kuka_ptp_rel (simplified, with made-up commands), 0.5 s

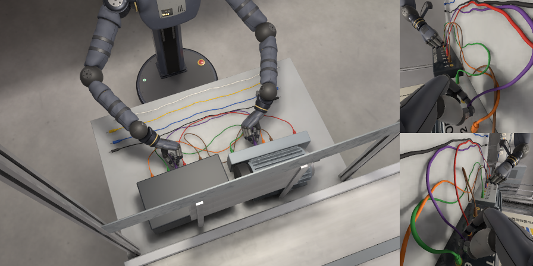R joints 68 39 -73 67 102 -35 -100, 740 -202 55, 76 -2 -64, -3 100 -6, 0, tips 16 36 124, 17 54 126, 6 43 71, -10 40 63, -21 39 57. L joints 59 28 -51 64 82 -45 -97, 753 150 55, 76 0 -64, 5 100 5, 0, tips 17 -36 124, 16 -55 125, 6 -43 74, -10 -40 66, -21 -39 59. Torso joints 675. Base. Camera 1279 -254 1688, -36 11 -93, 33 94 -2

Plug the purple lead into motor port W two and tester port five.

R: PTP_REL {A1 0.08, A2 -2.00, A3 1.06, A4 -3.72, A5 1.18, A6 -1.20, A7 -2.65}
R: SET_ring({ring_x 0.0, ring_y 0.9, ring_z -0.3})
R: SET_little({little_x -0.5, little_y 0.1, little_z -0.2})
L: PTP_REL {A1 0.82, A2 -1.60, A3 0.46, A4 -3.56, A5 1.10, A6 -0.34, A7 -2.63}
L: SET_thumb({thumb_x -0.3, thumb_y -1.8, thumb_z -1.0})
L: SET_middle({middle_x 0.0, middle_y 0.0, middle_z -1.0})
L: SET_ring({ring_x 0.0, ring_y -1.0, ring_z -1.7})
L: SET_little({little_x -0.3, little_y -1.0, little_z -1.6})
